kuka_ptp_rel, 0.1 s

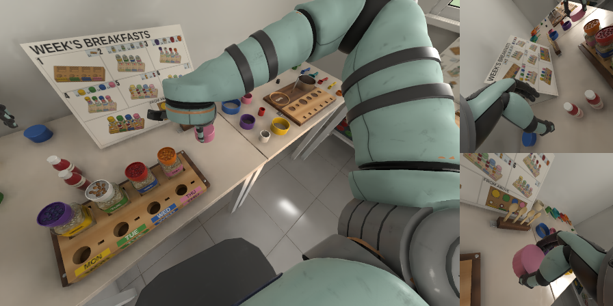R joints 123 54 -100 124 -139 109 -85, 475 -125 935, -1 -1 -100, 81 -58 0, 51, tips 12 7 105, 18 72 105, 4 70 105. L joints 57 55 0 94 120 -121 23, 562 298 993, 1 0 -100, -65 76 -1, 54, tips 13 -6 105, 18 -72 106, 4 -73 106. Torso joints 168. Base. Head -25 44. Camera 182 -34 1271, 48 -31 -82, -42 -90 10

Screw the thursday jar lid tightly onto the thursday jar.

R: PTP_REL {A1 0.61, A2 -1.88, A3 1.57, A4 -0.34, A5 0.77, A6 -2.80, A7 -3.37}
R: GRIP(36.5)
L: GRIP(54.5)
